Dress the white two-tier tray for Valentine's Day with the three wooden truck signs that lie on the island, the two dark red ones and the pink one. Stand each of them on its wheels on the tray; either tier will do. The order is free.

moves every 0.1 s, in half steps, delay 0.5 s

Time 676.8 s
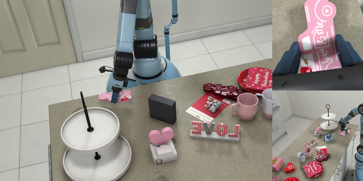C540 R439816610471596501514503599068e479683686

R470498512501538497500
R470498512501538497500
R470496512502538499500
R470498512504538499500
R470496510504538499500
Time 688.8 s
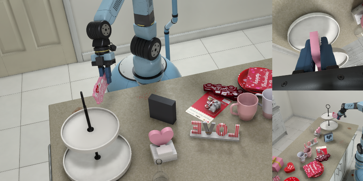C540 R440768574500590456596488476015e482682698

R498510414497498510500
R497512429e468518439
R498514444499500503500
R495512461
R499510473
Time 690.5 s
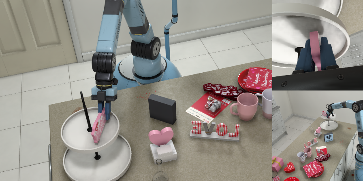C540 R439775531490588454598499478015e465690662

R501496502
hold
hold
hold
hold
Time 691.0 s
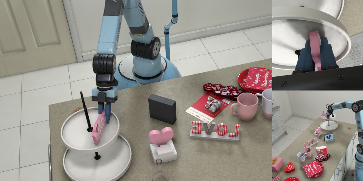C540 R439777531489588454598500478015e465690661

hold
R498498501500500500510
R498498501500500500507
hold
hold
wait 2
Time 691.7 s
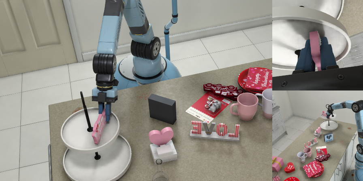C540 R439777531490588455598500478015e465690661

R501492504500500500540
R502484506500500500540
R503470514500500500540
R503458522500500500540
R509444533500498500540
R516438539500496500539
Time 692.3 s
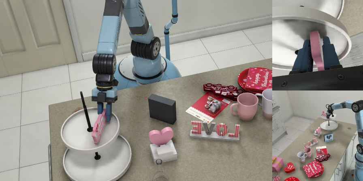C540 R439777531489588455598500478022e465690662

R533446546500492500500
R549466549502486499500
R567490553502478499500
R578510555502474499500
R589520556502470499500
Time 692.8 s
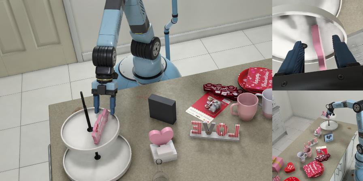C540 R441767537490588454598500479065e469687670

R592526557503468501500
R592528559503468501500
R594528558504468499500
R594526557504468499500
R594526557502468499500
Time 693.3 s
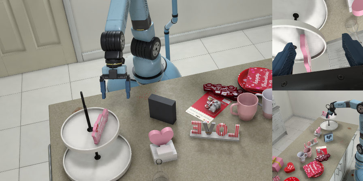C540 R457764550498589454600500497090e477683685

R592526559502468499500
R592526559503468501500
R592526557503468501500
R592526559502468499500
R592528559502468499500
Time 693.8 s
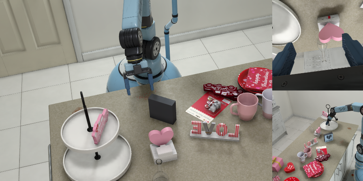C540 R480771564510590457597501523090e483682694

R592526559502468499500
R590528558502468499500e513502519
R590528560502468499500
R590528558502470499500
R590530558502472499500
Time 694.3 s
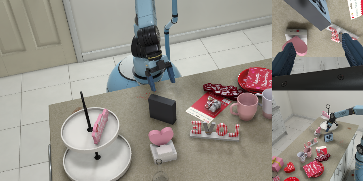C540 R507780581522590464584501553090e488682705

R590532558500472500500
R587534557500472500500
R587536557502474499500
R587536555502476499500
R583538552499476498500
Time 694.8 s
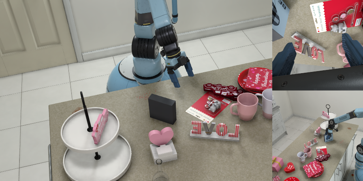C540 R532788597531591472566500575090e490682709

R576540548499476498500
R563548535502480499500
R551552520502484499500
R538554506502486499500
R526548502500490500500
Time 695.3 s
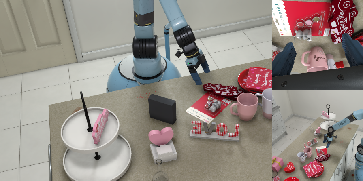C540 R555798612536591481546500589090e489682703

R516534497499494498500
R508520499
R502508499500498500500
hold
hold
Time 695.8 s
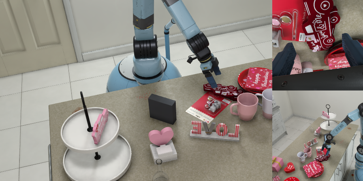C540 R570812618539591488531499595090e490684682

hold
R504504499500500500495
R506510498
R508518497500502500500
R508524497
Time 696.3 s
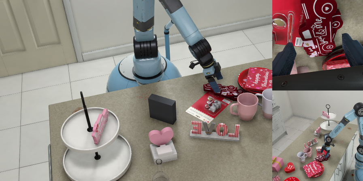C540 R571816618540591489528500596090e490684678

R505524496
R502520499
R500514500
R498510501
hold
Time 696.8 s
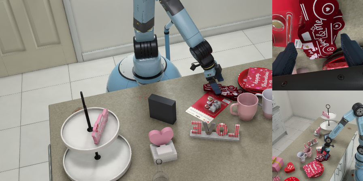C540 R573821617540591488529500596085e491686673

R501498502
hold
hold
R498498501500500500460
R498498501500500500460
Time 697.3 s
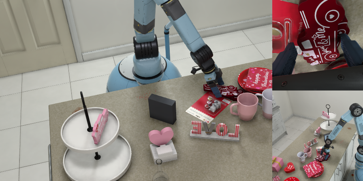C540 R573825617540591488529500596085e492687668

R500496500500500500460
R501496502500500500460
R501498502500500500490
R500498500500500500490
R498498501500500500490
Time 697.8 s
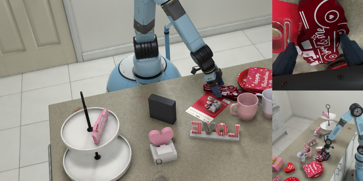C540 R573825617540591488529500596074e492687668

hold
hold
hold
hold
hold
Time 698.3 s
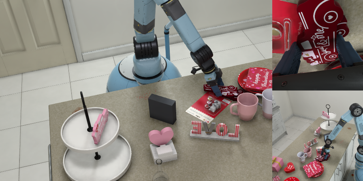C540 R573825617540591488529500596068e492687668

R500490500
R500478500
R492460496500502500500
R482446489500504500500
R467432478500510500500
R453424468500514500500
R441420463500516500500
R433420458500518500500
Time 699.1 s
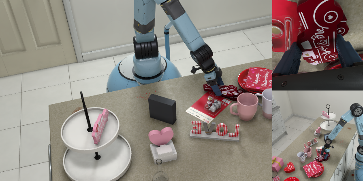C540 R573822617539591488529500596068e491686673

R428426457500520500500
R424436457500520500500
R417452457498522501500
R407468458498524501500
R398482461500526500500
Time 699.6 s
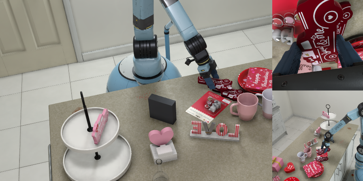C540 R561803609538591484540499592068e488682693

R391494466501528502500
R388498471501528502500
R388498477500526500500
R386498482500526500500e505500509
R385498487499528503500
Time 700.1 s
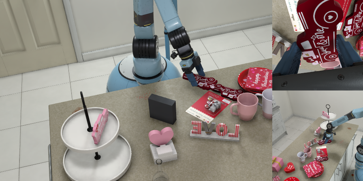C540 R539790597534591476558500582068e488682703

R385498491499528503500
R386498495500528500500
R386498501500528500500
R384498506501528502500
R386496512501528502500
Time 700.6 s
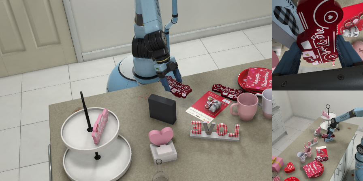C540 R508790590527591469576499565068e489682706

R387496516500528500500
R387498522498528501500
R386498526499526503500
R390496531501528502500
R392496535500528500500
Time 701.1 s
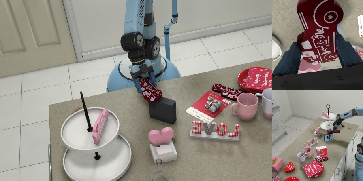C540 R480790590519591463589499545068e488682706

R391498540500528500500
R393500545501528502500
R401506549501528502500
R408516551500526500500
R420534549500524500500
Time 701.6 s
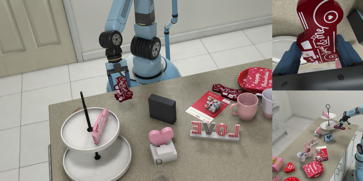C540 R450790596509591460598499521068e487682707

R430552549501522502500
R439570551501520502500
R445580549500520500500
R448584545500518500500
R451580542501516502500
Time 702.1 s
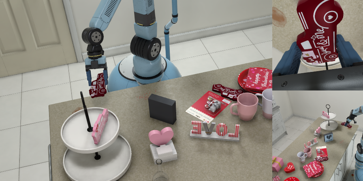C540 R420793609498591458600499494068e483682704

R461570535501512502500
R473558526502510499500
R486542515e461508478
R496528508500502500500
R499514504
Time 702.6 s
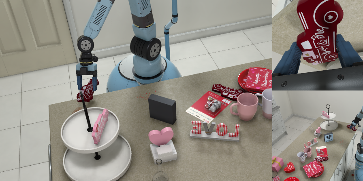C540 R404813622491591459597499476068e471683693

R500508500
hold
hold
hold
R500498500500500500516
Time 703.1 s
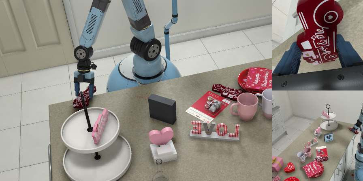C540 R399826627488591460595500470068e462684687

hold
hold
hold
hold
hold
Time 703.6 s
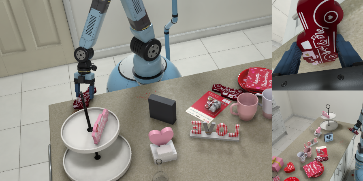C540 R399827626488591460595500470068e462685687

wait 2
R500494500
R500490500
R498484501499500498500
R499480503498500494500
R499480509495502487500
R498484513493502479500
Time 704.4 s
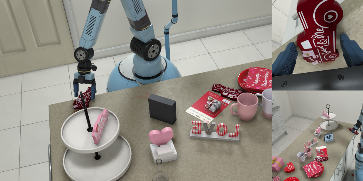C540 R399827626488591460595500470084e462685687

R495488516492502471500
R495494516490502465500
R494496519488504464500
R494496519488504464500
R494496519488502464500
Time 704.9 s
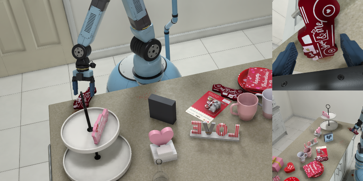C540 R399823628496591458595490469084e463684689

R494496519488502464500
R496494518488502464500
R496494518488502464500
R495496516488504464500
R497500516486504465500
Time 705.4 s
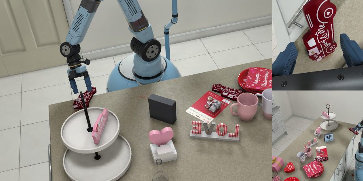C540 R398822633523583448585457470084e450687685

R501502516486502465500
R505506515486500465500
R507508514486500465500
R505510515485502463500
R506510517486502465500
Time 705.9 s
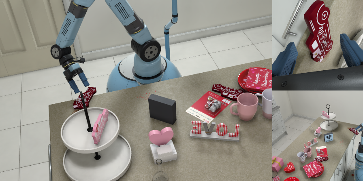C540 R396822637546564439565429474084e434694682

R507510514486500465500
R507508514486500465500
R505508515486498465500
R504508518486498467500
R503508514488500470500
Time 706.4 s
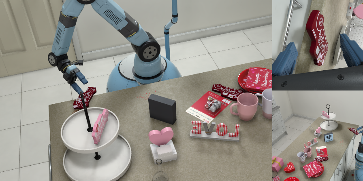C540 R398824641562537431538409484084e414704681

R504504511490500478500
R503502508493498486500
R501500504497498491500
R501498502499500496500
hold
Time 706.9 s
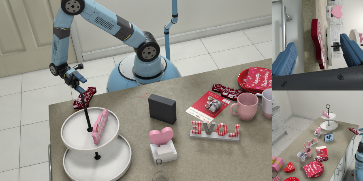C540 R399827645570508429508400497084e397718682

hold
hold
R506498494500500500460
R516500484500500500460
R528500471500500500460
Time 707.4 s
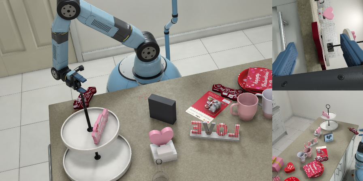C540 R400827646571500429500400500084e393722683

R536498464500500500460
R536498464500500500460
R530498471500500500465
R519498481
R511498490
R505498496
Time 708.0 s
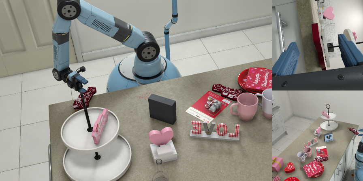C540 R404828642571500429500400500067e395721680

hold
hold
R500498500500500500472
hold
hold
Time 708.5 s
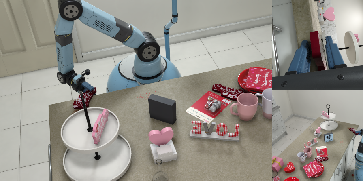C540 R410828636571500429500400500028e396720677

hold
hold
hold
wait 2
R501492502
R500482500
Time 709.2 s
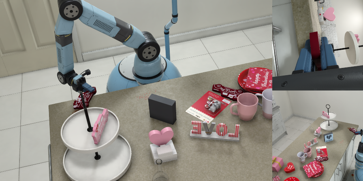C540 R410828636571500429500400500015e396720677

R503466490502498506500
R505454479506498511500
R509438465508498518500
R511428452512498523500
R515424440514496529500
R516422435516496533500
R515420433514498535500
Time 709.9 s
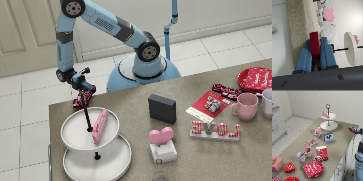C540 R411822634571505430504400497015e404713677

R515420433512498536500
R513420434512498536500
R513420434510498537500
R513420434509496537500
R511420433508498535500
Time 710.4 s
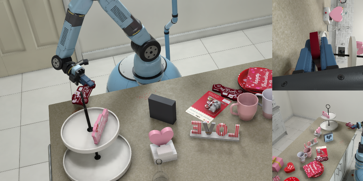C540 R414802618568533435531406485015e436693679

R511420433506498536500
R510424431505498539500
R508438425505498539500
R505456418506498536500
R501476411507496538500
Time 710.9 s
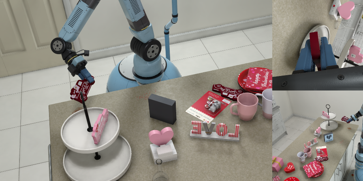C540 R418781600554561441561424477015e462684687

R499490405507496538500
R500498403505496539500
R498502401505496539500
R498502401505496539500
R498504403505496539500
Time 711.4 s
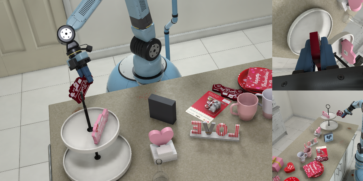C540 R420768578531579447584451475015e470683688

R499506411504498535500
R499510422502498529500e486516446
R499516441502498518500
R501524460501498510500
R504526473
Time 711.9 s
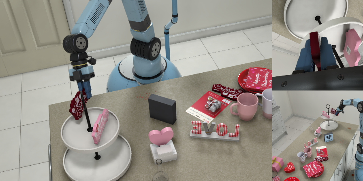C540 R420768552503588452596484477015e467686675

R504522482
R501516489
R500510494
R499502498
hold
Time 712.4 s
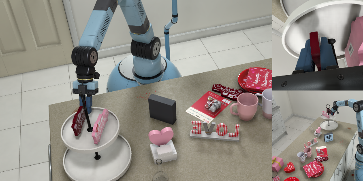C540 R420772537490588454598500479015e464689665

hold
hold
R501498502
R501504502
R501506502
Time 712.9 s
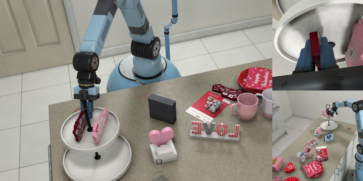C540 R421776535490588454598500479015e463690661

R501508502
R501508502
R500508500
R501496502
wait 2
R498498501
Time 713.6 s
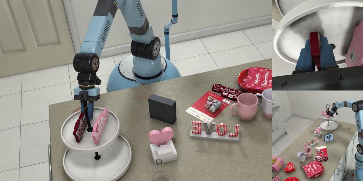C540 R421778535490588453598500479015e463690661

hold
hold
R500498500500502500510
R500498500500502500507
hold
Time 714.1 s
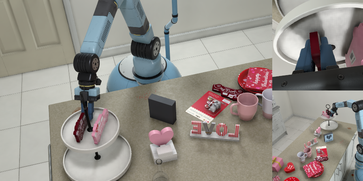C540 R421778535490588454598500479015e463691661

hold
R501496502
hold
hold
hold
R501492504500500500540
